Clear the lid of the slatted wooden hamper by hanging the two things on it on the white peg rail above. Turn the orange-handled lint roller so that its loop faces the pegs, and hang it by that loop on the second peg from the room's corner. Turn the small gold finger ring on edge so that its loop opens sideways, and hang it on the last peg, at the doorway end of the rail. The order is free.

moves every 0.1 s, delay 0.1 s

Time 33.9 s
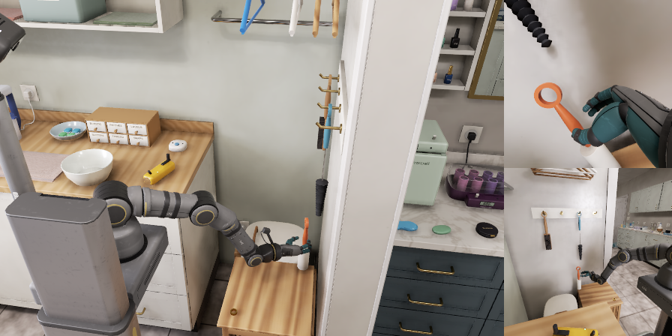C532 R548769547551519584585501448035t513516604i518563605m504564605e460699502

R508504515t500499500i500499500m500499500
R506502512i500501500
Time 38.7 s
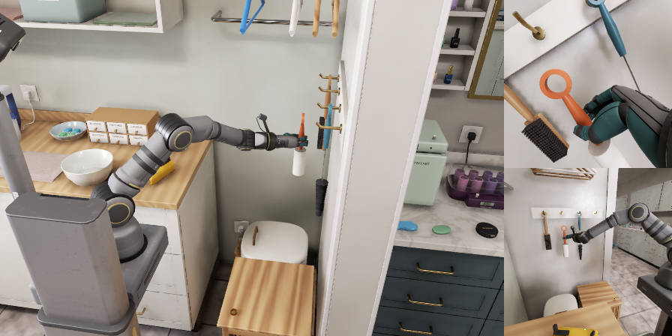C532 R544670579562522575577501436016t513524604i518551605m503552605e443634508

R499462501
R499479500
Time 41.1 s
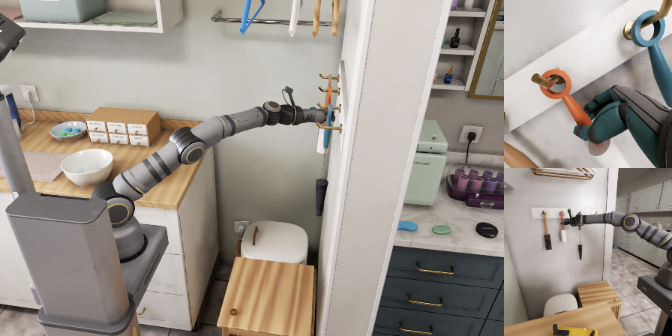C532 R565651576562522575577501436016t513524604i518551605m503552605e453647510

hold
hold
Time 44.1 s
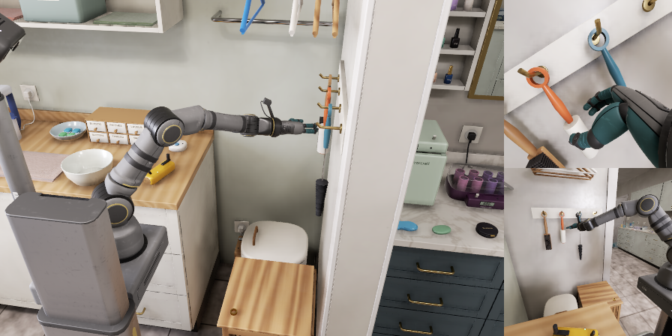C532 R547657568562522575577501436044t512511604i518567606m503568606e440627501

Rt500498500i499503500m500496498
Rt500491501i498510501m501482490
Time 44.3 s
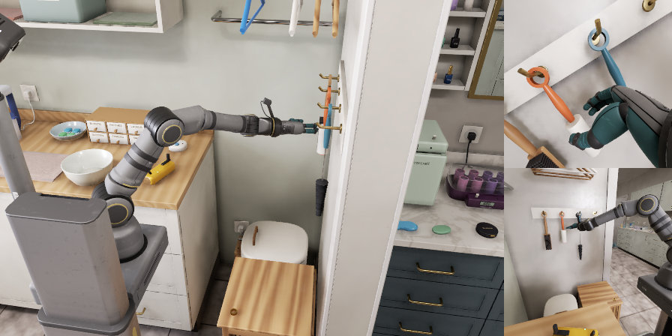C532 R547657568562522575577501436044t512511604i518568606m503567605e440627501

Rt500484500i496517500m501471474
Rt500482499i496516499m502474466
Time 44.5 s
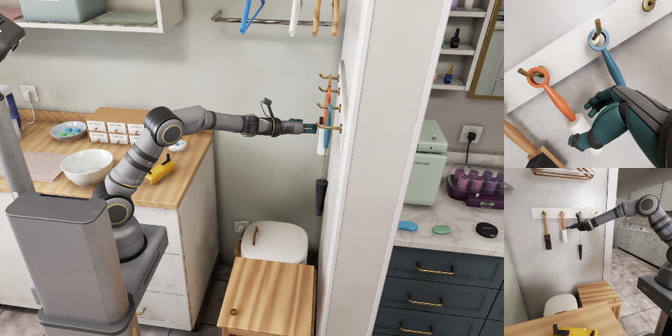C532 R547657568562522575577501436048t512503605i516577607m504551596e440627501

Rt501486498i497512497m501485470
hold
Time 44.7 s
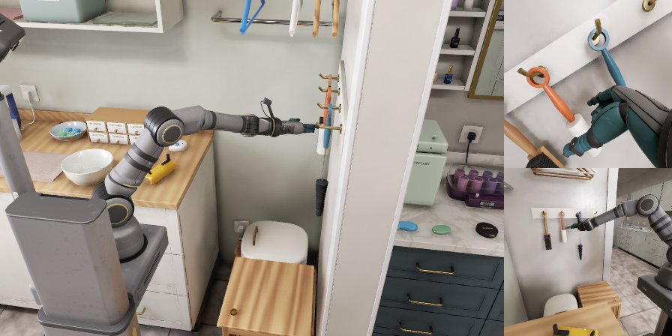C532 R547657568562522575577501436057t512492604i514586605m505537572e440627501

Rt500497499
Rm500500496
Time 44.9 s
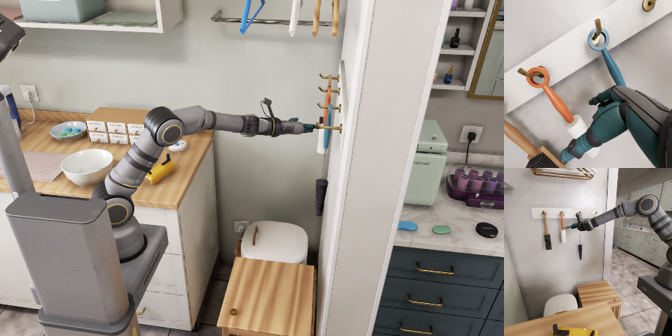C532 R547657568562522575577501436059t513490603i513586605m505536566e440627501

R499501500499500501500t500502501i500497501m500501496
R494509499498502502500t500508501i500491500
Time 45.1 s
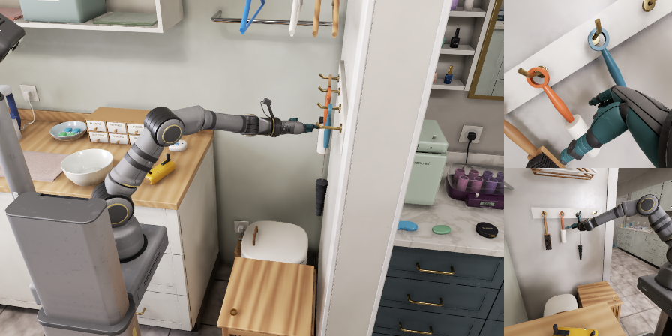C532 R547657568562522575577501436059t513490603i513585605m505536564e440627501

R487519497497505504500t500513501i500488500
R479532493495509506500
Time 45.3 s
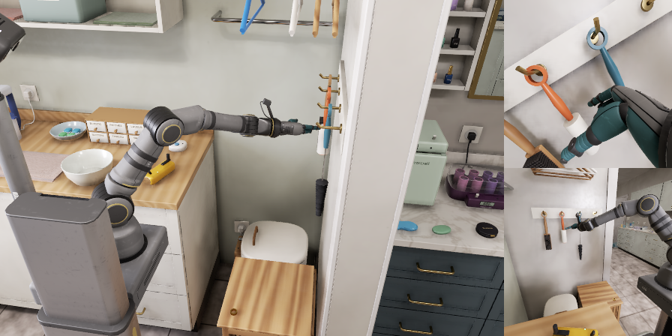C532 R545660567564525573575501434049t513495605i513577606m505537562e439627502

R474542488494511509500t500510500i500491500
R472548484493511511500t500506499i500489500
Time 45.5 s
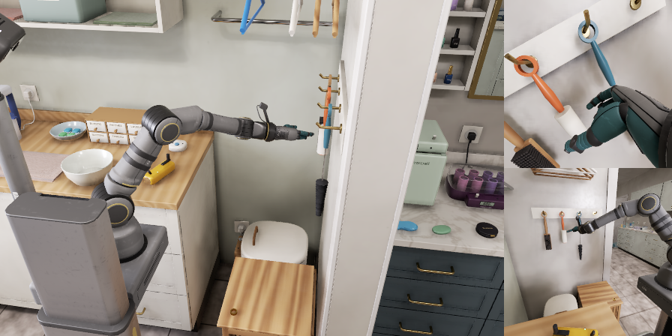C532 R541668565567530568570502429039t513503605i513573605m505537562e437626502

R473551480492510512500t500509499i500495500
R475552478492509513500t500510500i500496500
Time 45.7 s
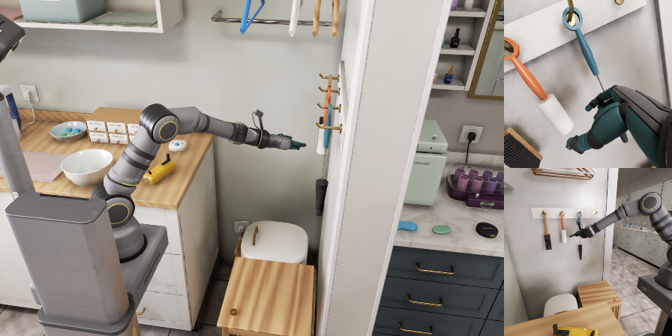C532 R536677562569538562565504424032t513507605i513566605m505537562e436625503

R477552476492509514500t500499500
R478551474493508515500t500507500i500487499m500500499
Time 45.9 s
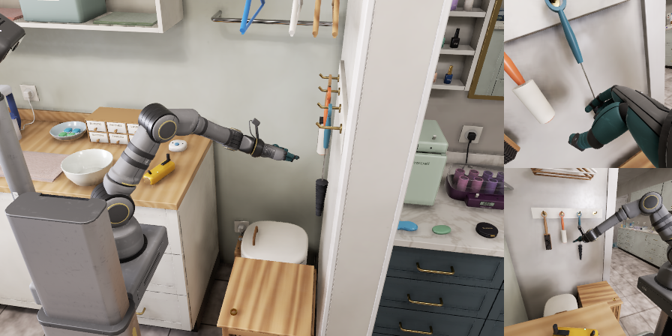C532 R531687557568547556561506421028t513511605i513566605m505537562e436625503

R479551473494507515500t500500499i500498500m500499500
R480551473494507514500t500504500i500499500
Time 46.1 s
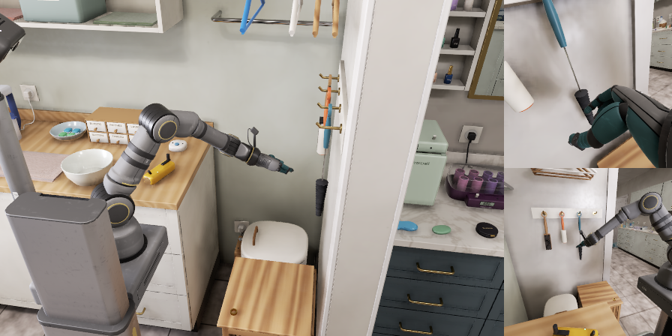C532 R527697552566555551556508418023t513513605i513559605m505537562e437626503

R480551473494507514500t500503500m500500501
R480551473494507514500
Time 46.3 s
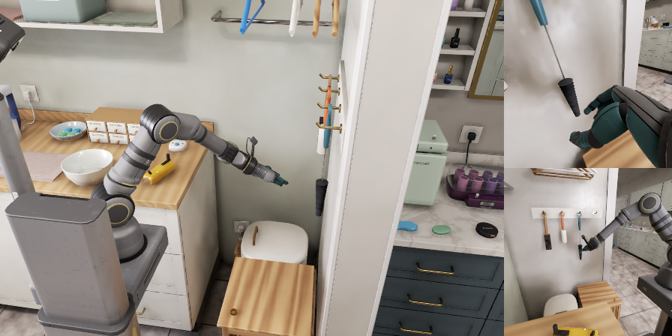C532 R524706547563563546552510415023t513513604i513562605m505536562e438627503

R479551472494507514500t500502500e513509499
R479551472494507514500
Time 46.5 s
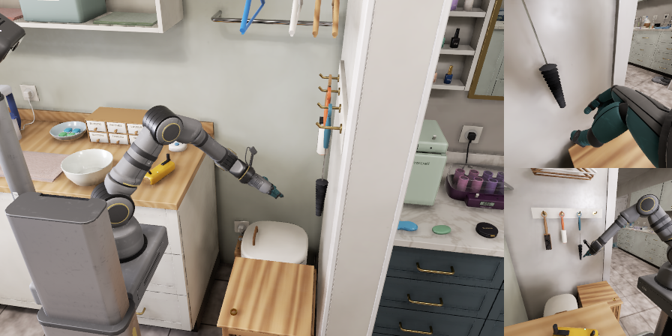C532 R520716542559570541547511413022t513515605i513563605m505537563e440628504

R479550472494507513500
R478550472495508513500
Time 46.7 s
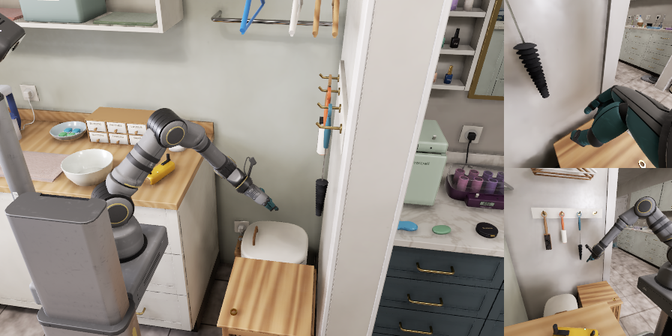C532 R516726536555576535543511410022t513515605i513563605m505537563e443630504

R477549471495508513500
R477549471495508513500
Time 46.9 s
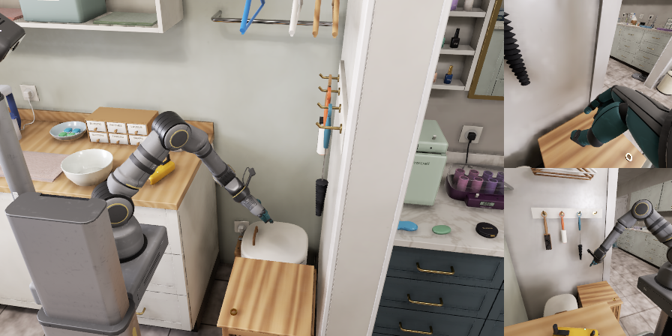C532 R511735531550581530537512408022t513515605i513563605m505537563e445633504

R476549472494508512500
R476549472495508512500
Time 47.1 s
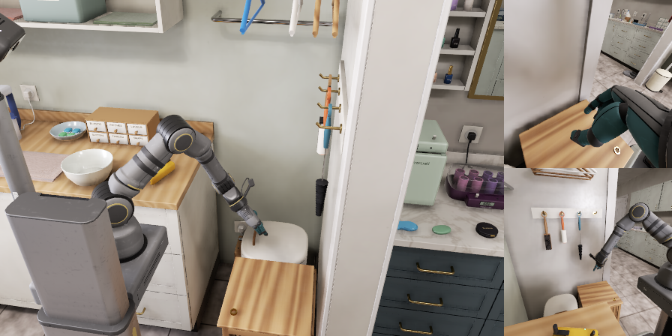C532 R507744525545586525531511406022t513515605i513563605m505537563e448637505

R476549472495509512500
R476549471495509512500
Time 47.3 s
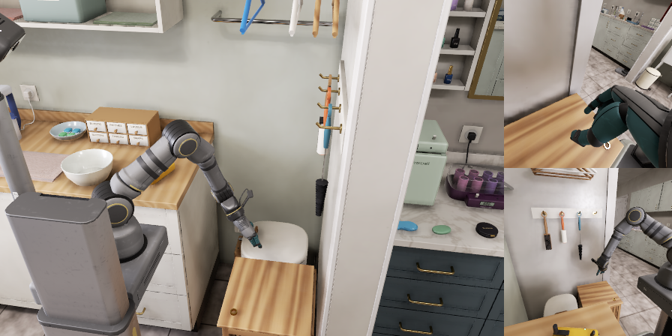C532 R502753520540590520525510404022t513515605i513563605m505537563e451641506

R475549471495509511500
R475548471495508511500e518533498
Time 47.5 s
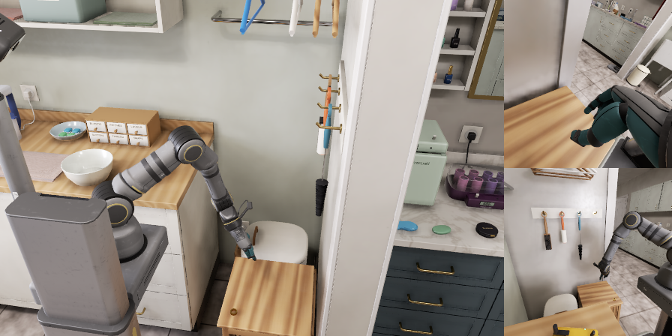C532 R498763514534593515519509402022t513515605i513563605m505537563e454647507

R475548471495508511500
R475548471495508511500
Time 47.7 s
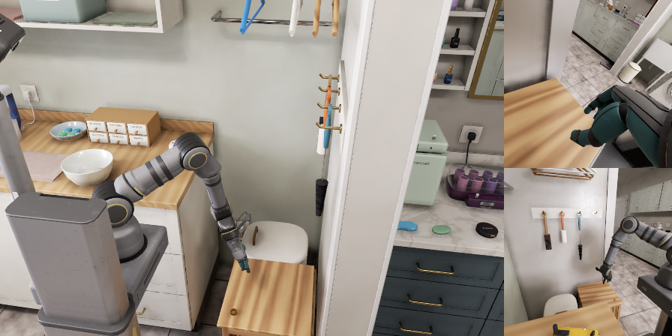C532 R493772509528595511514507401022t513515605i513563605m505537563e458653506

R475548471495509511500
R475547471495509510500
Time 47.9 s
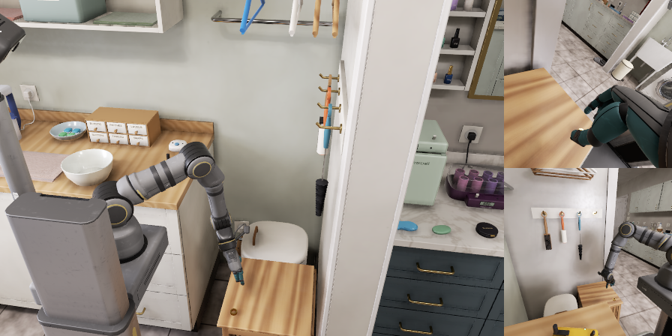C532 R488781503522597506508505400022t513515605i513563605m505537563e460660506

R477544473496508509500
R481536478497506507500
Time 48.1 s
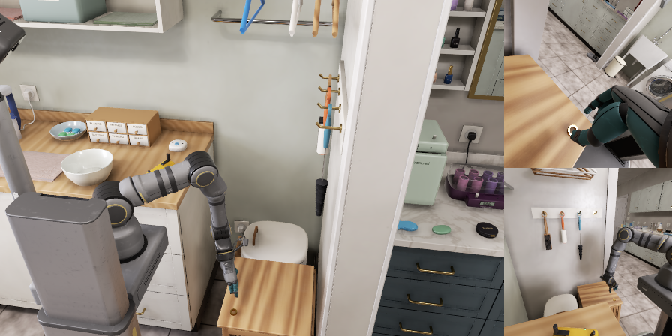C532 R483789498516599502502502400022t513515605i513563605m505537563e462668505

R486526484498504505500
R492515492498502503500
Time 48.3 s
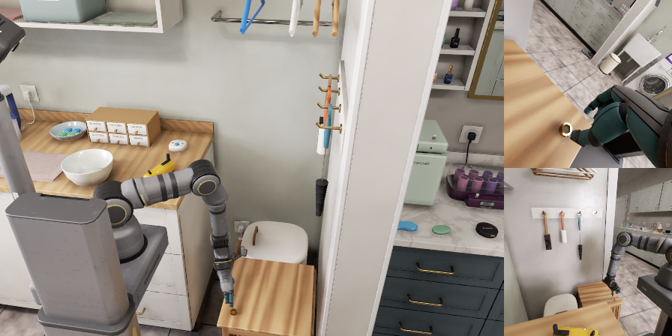C532 R480795494513599500499500400022t513515605i513563605m505537563e463673504

hold
hold
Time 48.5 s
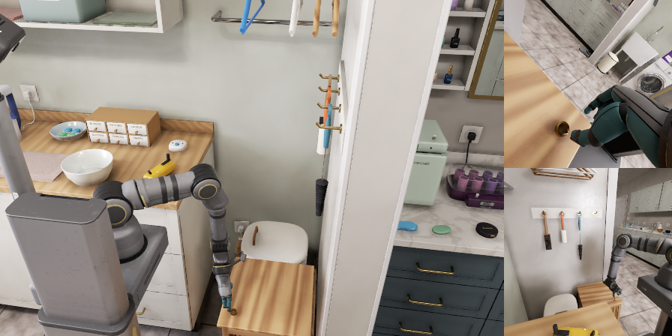C532 R480797494512599499498499400022t513515605i513563605m505537563e463675504

hold
hold
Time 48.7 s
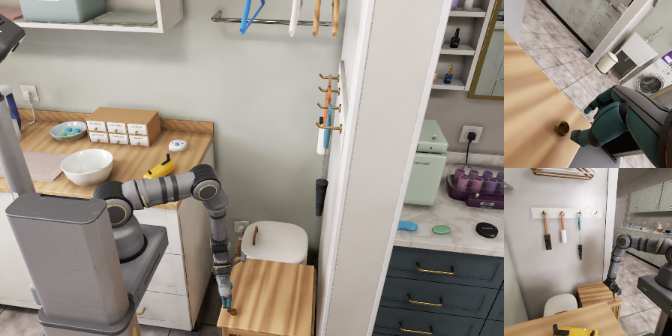C532 R480797494512599499498499400022t513515605i513563605m505537563e463675504

hold
R502506502
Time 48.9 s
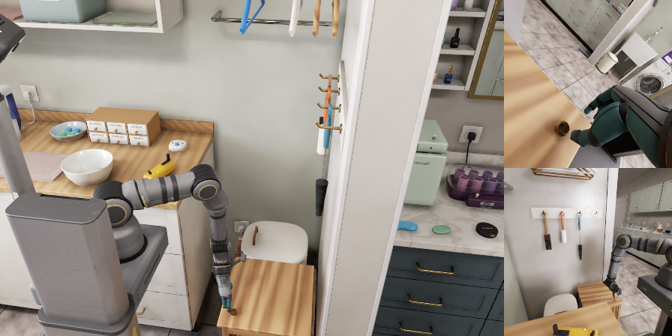C532 R480797494512599499498499400022t513515605i513563605m505537563e463675504

R505512504
R507517505501500500500
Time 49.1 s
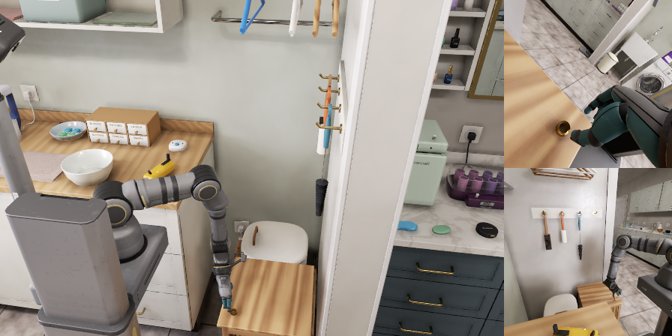C532 R480799494512599499498499400022t513515605i513563605m505537563e463677504

R507519505
R505518504
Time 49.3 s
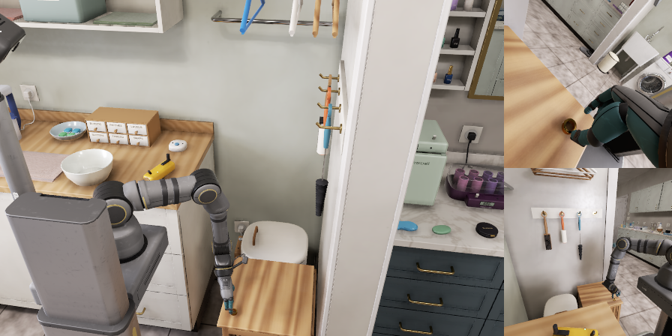C532 R482802495511599500498500400022t513515605i513563605m505537563e463680504

R503515503
R502512502
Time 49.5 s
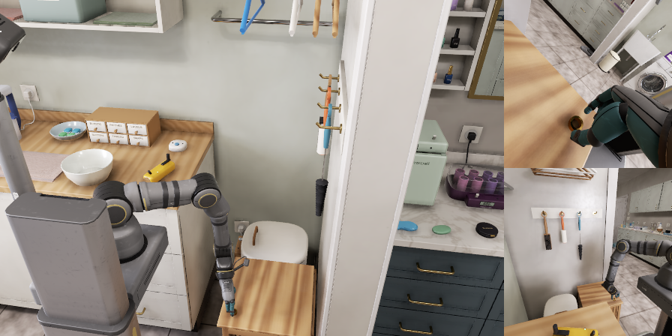C532 R482805496511599500498500400022t513515605i513563605m505537563e463684504

R501510501
hold
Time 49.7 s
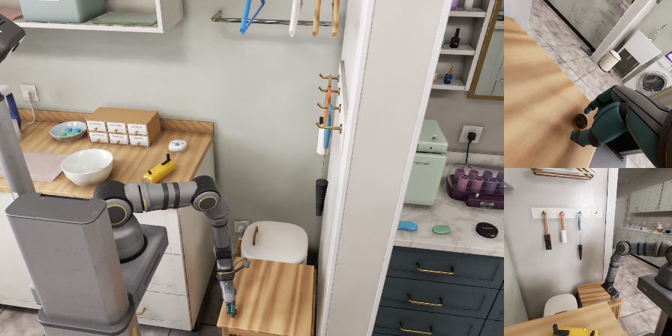C532 R483807496511599500498500400022t513515605i513563605m505537563e463686504

hold
R500502500
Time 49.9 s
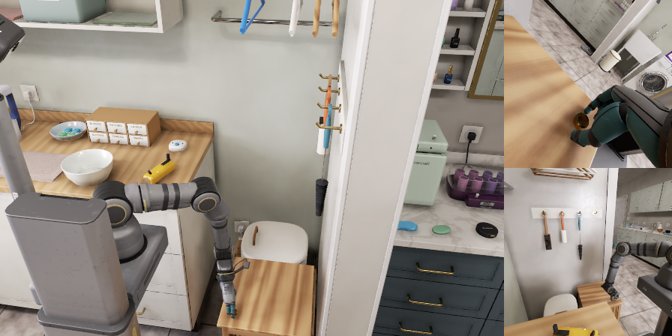C532 R483807496512599500498500400022t513515604i513563605m505537563e463686504

Ri499501500
hold
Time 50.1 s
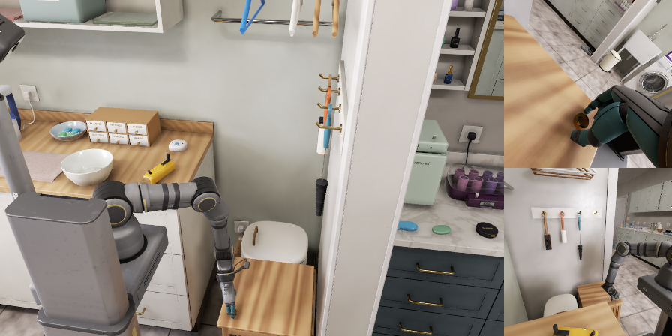C532 R483807496512599500498500400022t513515604i513563605m505537563e463686504

hold
R500501500
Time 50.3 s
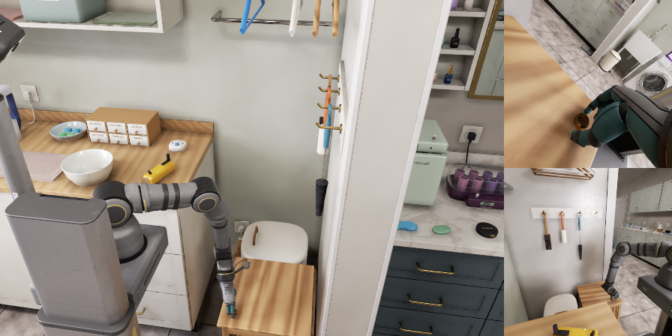C532 R483807496512599500498500400022t512515604i513563605m505537563e463686504

R500500500
hold
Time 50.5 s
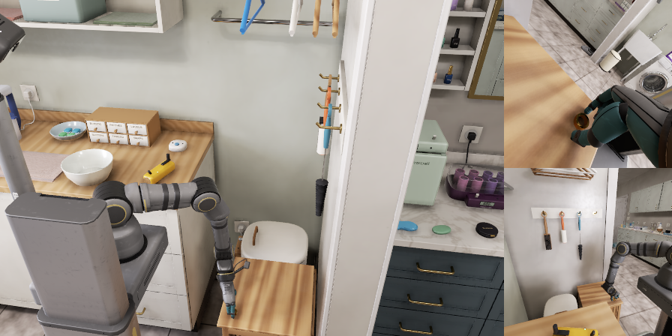C532 R483807496512599500498500400022t512515604i513563605m505537563e463686504

hold
Rt500503500i500498500
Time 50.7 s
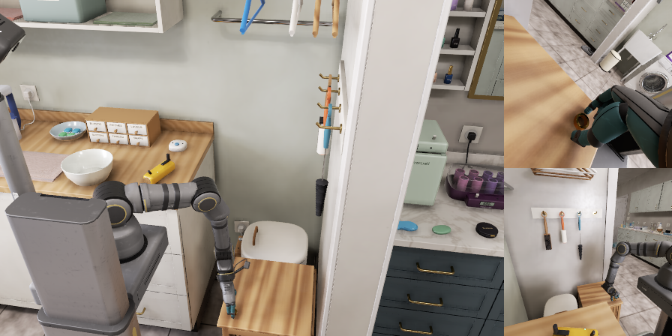C532 R483807496512599500498500400022t512515604i512563605m505537563e463686504

Rt500505500i500495500
hold
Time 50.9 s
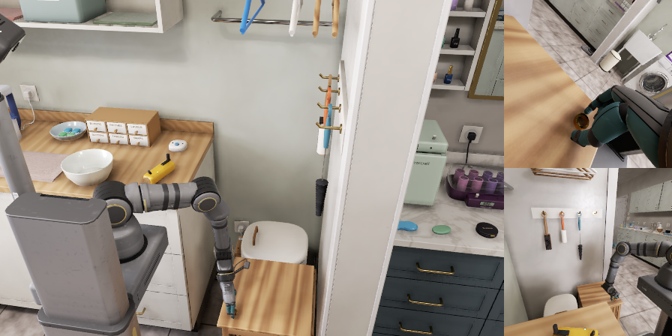C532 R483807496512599500498500400020t512517604i513562605m505537563e463686504

Rt500505500i500495500
Rt500504500i500494500
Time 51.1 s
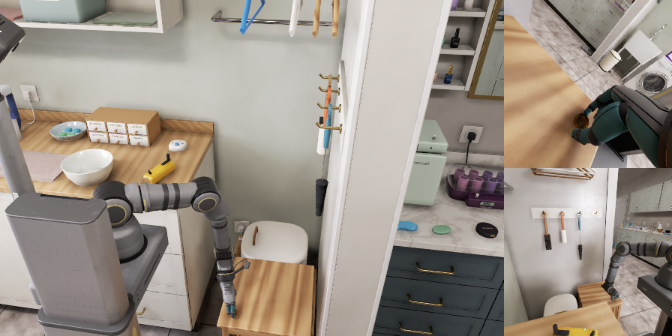C532 R483807496512599500498500400016t513519605i513559605m505537563e463686504

Rt500504500
Rt500504500i500494500
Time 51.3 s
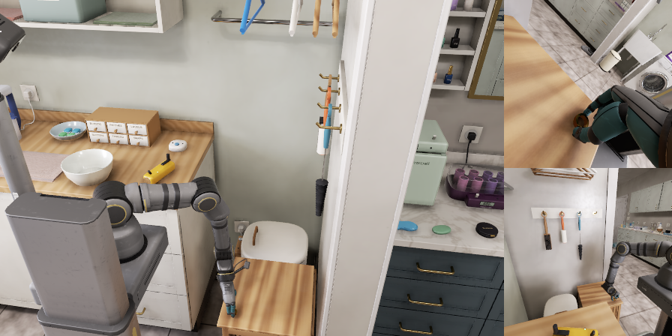C532 R483807496512599500498500400013t513521605i512557606m505537563e463686504

Rt500501500i500498500
Rt501504499i501494498m500500499
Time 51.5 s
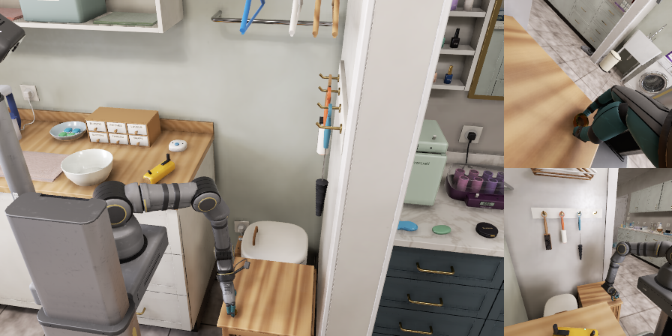C532 R483807496512599500498500400012t513522605i512556606m505537563e463686504

Rt501507498i502492497m500500497
Ri501492498
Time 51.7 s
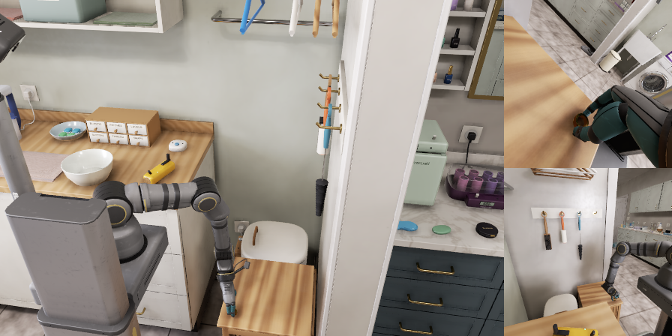C532 R483807496512599500498500400011t513522604i513555605m505537562e463686504

R500497501t501508498i501492498m500500497
R500493500m500500497
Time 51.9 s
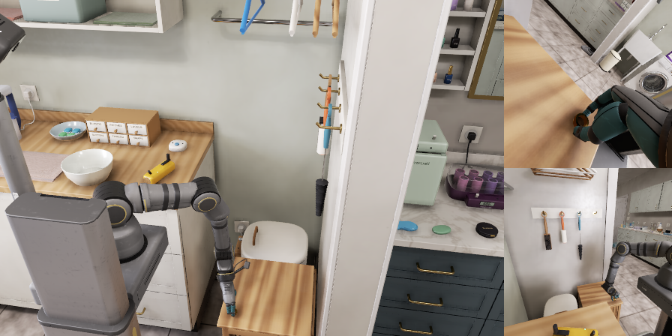C532 R483807496512599500498500400011t513522604i513555605m505537560e463686504

R500486500
R500481500
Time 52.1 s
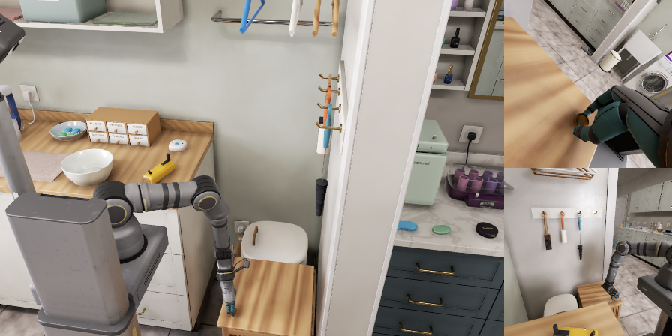C532 R483805496512599500498500400011t513523604i513555605m505537558e463683504

R500478501m500500497
R500480500
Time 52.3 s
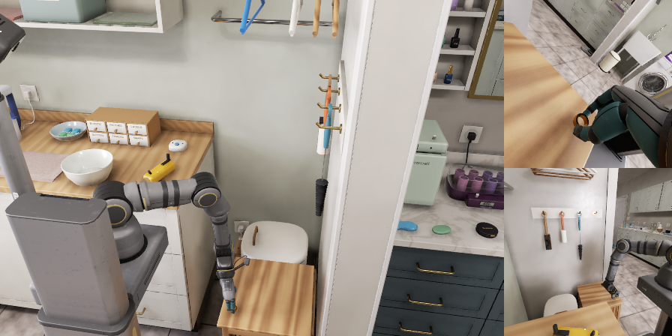C532 R483801496512599500498500400011t513523604i513555605m505537557e463679504

R499487500
hold
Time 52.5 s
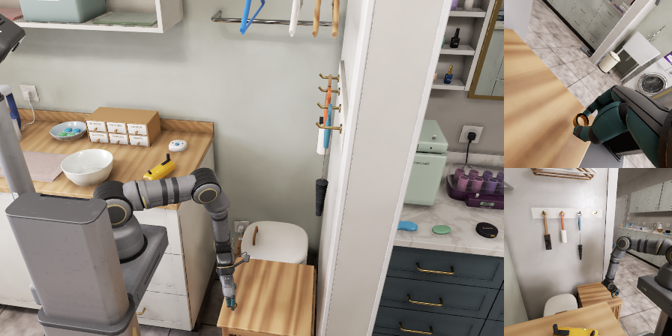C532 R483798496512599500498500400011t513523604i513555605m505537555e464677504

hold
hold
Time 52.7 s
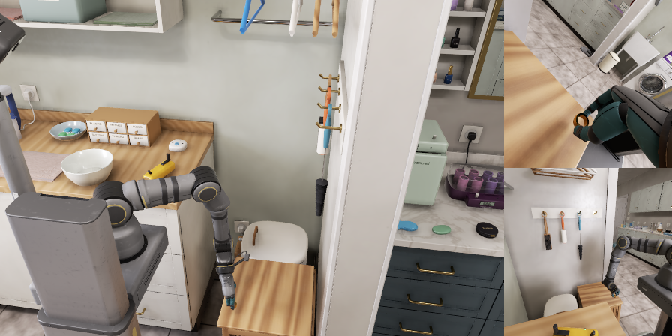C532 R483798496512599500498500400011t513523604i513555605m505537555e464676504

R505489501499500498500
R509476503499500497500
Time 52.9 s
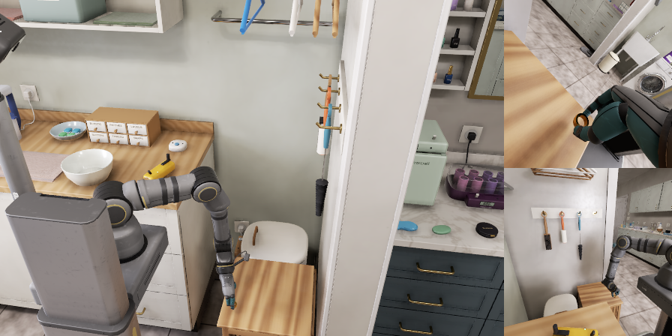C532 R483797496512599500498500400011t513523604i513555605m505537555e463676504

R516460504498500494500
R519450505497499493500
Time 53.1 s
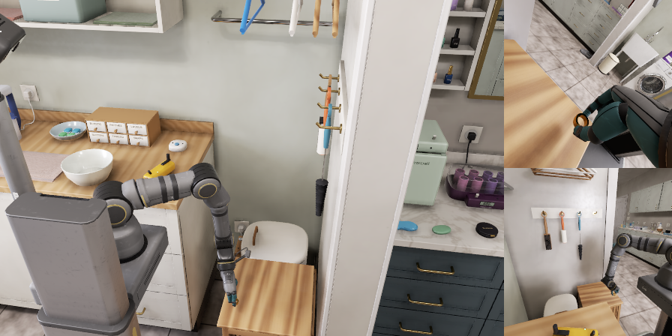C532 R486790496515599499498499400011t513523604i513555605m505537555e463670504

R521443506496499492500
R521441507496498491500
